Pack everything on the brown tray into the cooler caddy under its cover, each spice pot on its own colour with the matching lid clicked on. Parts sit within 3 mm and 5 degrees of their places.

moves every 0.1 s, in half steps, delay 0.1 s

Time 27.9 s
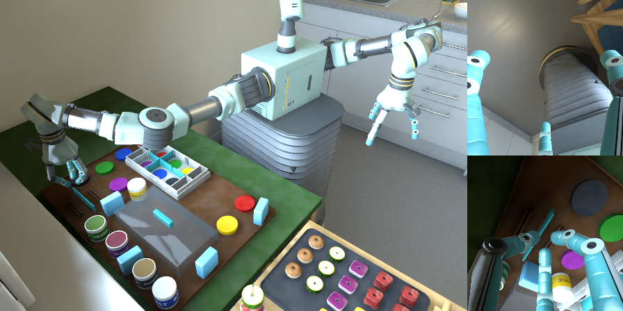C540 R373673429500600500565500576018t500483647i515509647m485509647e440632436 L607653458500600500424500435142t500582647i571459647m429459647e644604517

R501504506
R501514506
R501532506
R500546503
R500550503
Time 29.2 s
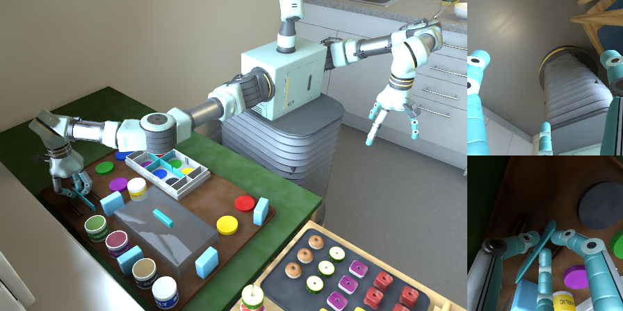C540 R373686430500600500565500576018t500483647i515509647m485509647e442634434 L607653458500600500424500435142t500582647i571459647m429459647e644604517

Rt500505500i495497500m504497500
hold
Rt500505500i495497500m505497500
Rt500505500i495497500m505497500
Rt500505500i495497500m505498500
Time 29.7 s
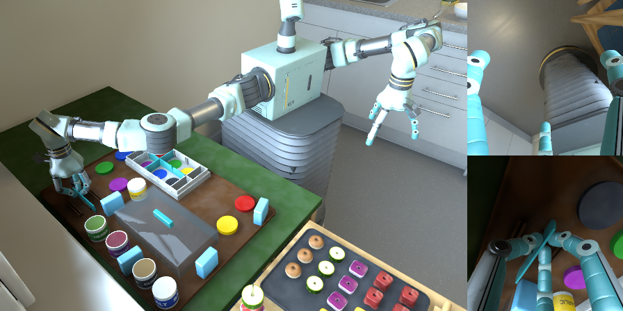C540 R373686430500600500565500576008t500488647i510506647m489506647e442634433 L607653458500600500424500435142t500582647i571459647m429459647e644604517

Rt500500499i494496499m505497499
Rt500505497i494496496m506496496
Rt500513493i485490489m514491490
Rt500522488i478486482m521487483
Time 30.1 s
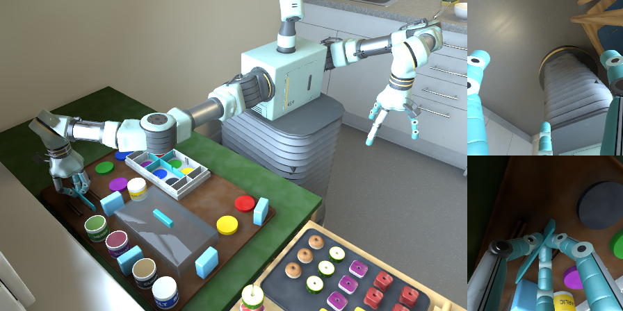C540 R373686430500600500565500576002t500489647i506504647m493505646e442634433 L607653458500600500424500435142t500582647i571459647m429459647e644604517

Rt500522486i477485480m523486481
Rm522485482
Rt500521487
Ri478484481
Rt500520488
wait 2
R500474503
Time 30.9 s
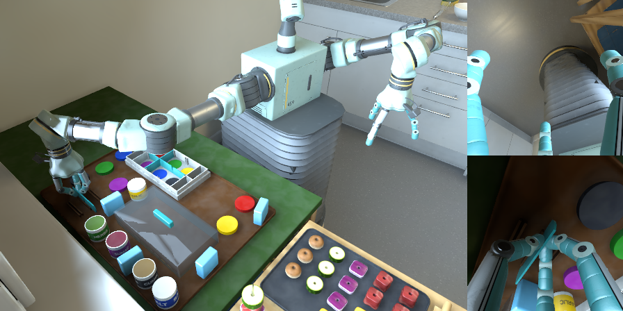C540 R373686430500600500565500576000t500491646i505504646m494504645e442634433 L607653458500600500424500435142t500582647i571459647m429459647e644604517

R500450503t500521487m521484483
R500418503
R502398504
R502398501
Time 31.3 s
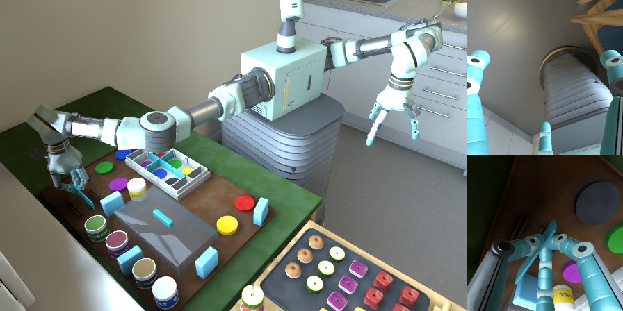C540 R373680430500600500565500576000t500491646i505504646m494504645e442633434 L607653458500600500424500435142t500582647i571459647m429459647e644604517

R502412501i479483482m520484483
R500442503
hold
hold
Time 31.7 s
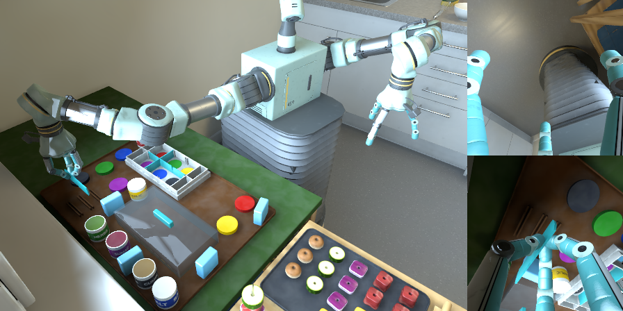C540 R373666430500600500565500576000t500491646i505504646m494504645e439630437 L607653458500600500424500435142t500582647i571459647m429459647e644604517

hold
hold
hold
B500501500
B499508500
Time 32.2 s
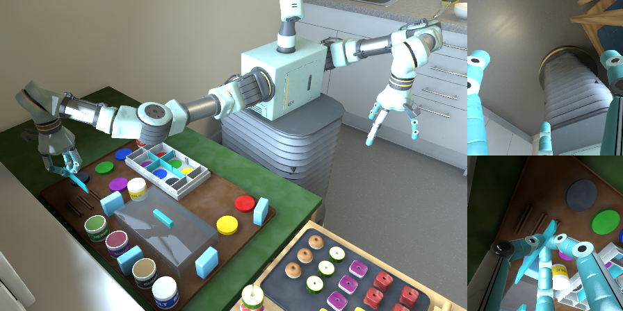C540 R373665430500600500565500576000t500491646i505504646m494504645e438629438 L607653458500600500424500435142t500582647i571459647m429459647e644604517

B497518500
Ri480482482m519483483 B496523500
B497517500
hold
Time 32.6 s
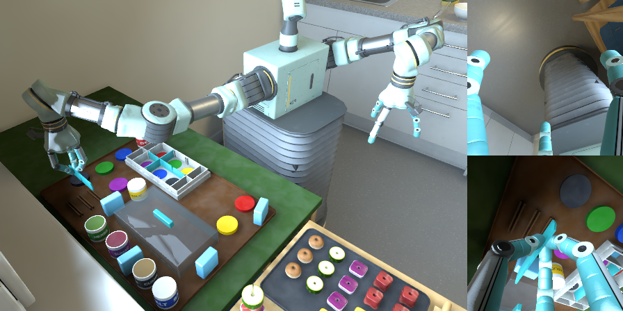C540 R377665434500600500565500576000t500491646i505504646m494504645e443629442 L611653462500600500424500435142t500582647i571459647m429459647e649604521

hold
hold
hold
hold
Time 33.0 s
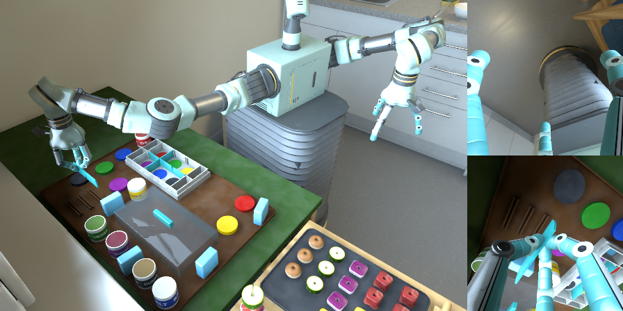C540 R378666435500600500565500576000t500491646i505504646m494504645e443629444 L611653463500600501424501436142t500582647i571459647m429459647e649604522

hold
hold
hold
Rt500522486i481482483m518483484
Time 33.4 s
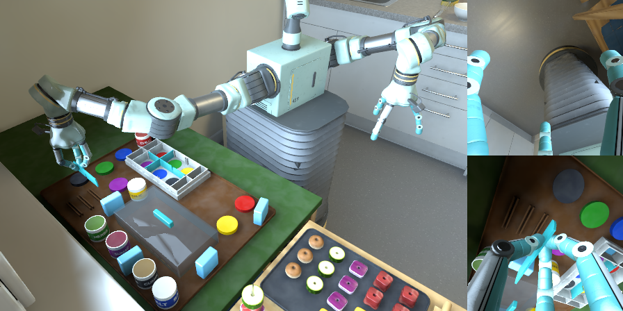C540 R378665436500600500565500576000t500491646i505504646m494504645e444629444 L612653464500600500424500435142t500582647i571459647m429459647e650604523

hold
hold
hold
hold
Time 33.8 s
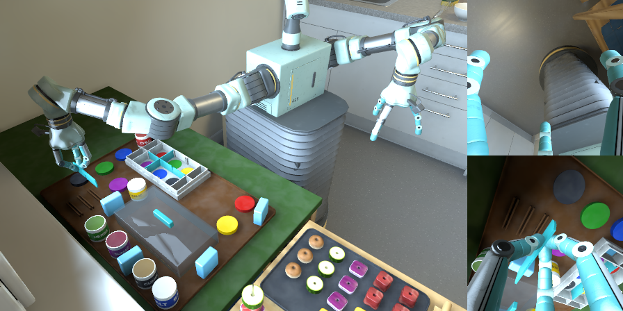C540 R378665436500600500565500576000t500491646i505504646m494504645e443629444 L612653464500600500424500435142t500582647i571459647m429459647e649604522

R502496504500502500500
R520496510500516500500
R545496520500532500500
R579498531500548500500
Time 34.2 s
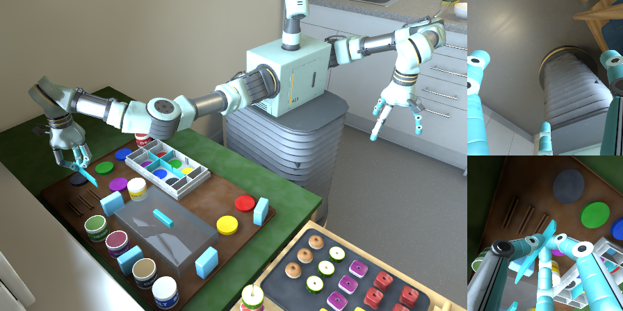C540 R378665436500600500566500575000t500491646i505504646m494504645e444629443 L612653464500600500424500435142t500582647i571459647m429459647e649604522

R606502541500560500500
R627504546501570498500
R638506552501576498500i482482483m517482484
R642506553502582497500
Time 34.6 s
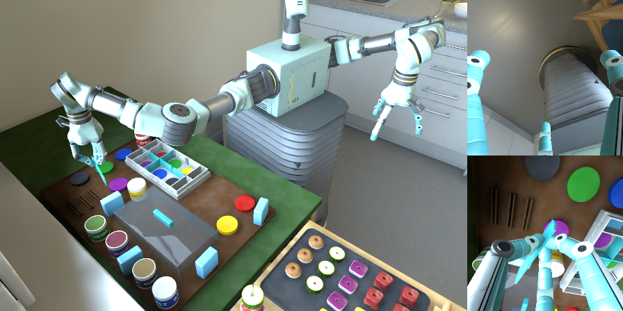C540 R392665441499600499584501553000t500491646i505504646m494504645e458627433 L612653463500600500424500435142t500582647i571459647m429459647e649604522

R643506556501586498500e602522449
R644504554500588497500e596526457
R642504553500590497500
R642502553500588497500
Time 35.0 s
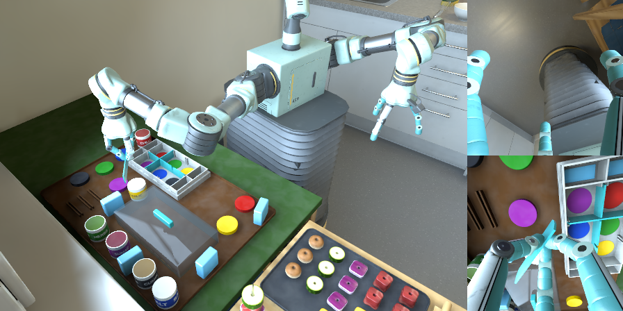C540 R413666449499600499599501512000t500491646i505504646m494504645e474630424 L612653464500600500424500435142t500582647i571459647m429459647e649604522

R640504553501586498500
R636510551501582498500t500523485i483482484m516482485
R626522548501576498500
R597536537500568497500
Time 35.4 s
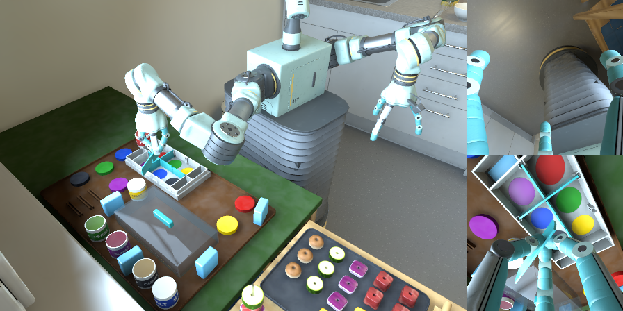C540 R435667456499600500595501467000t500491646i505504646m494504645e488633420 L612653464500600500424500435142t500582647i571459647m429459647e649604522

R564544525500560497500
R534536515500542497500e525538493
hold
R505506506500510500500
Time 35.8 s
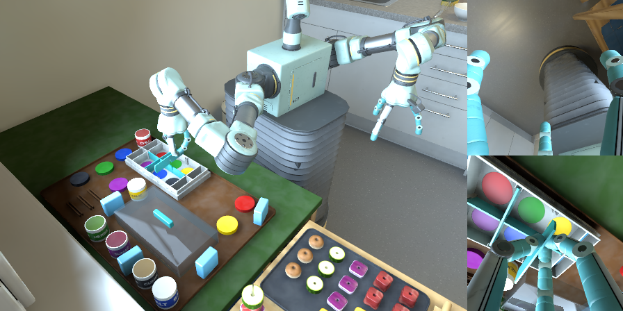C540 R447673461500600500579500438000t500491646i505504646m494504645e494640418 L612653464500600500424500435142t500582647i571459647m429459647e649604522

R502500504
hold
hold
R499500502499498502500
